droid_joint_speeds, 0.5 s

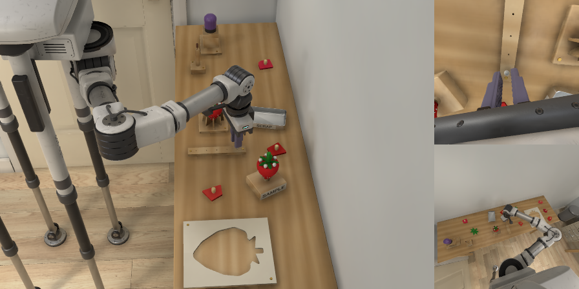R joints 76 100 -90 122 -81 84 23, 635 -99 49, -1 1 -100, -38 92 1, 16. Torso joints 606. Base. Camera 603 -1155 1133, -2 69 -72, 100 2 -1

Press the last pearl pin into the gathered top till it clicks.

[-0.01, -0.01, -0.02, -0.01, -0.01, 0.00, 0.02, 0.86, 0.000, 0.000, 0.000, 0.000]
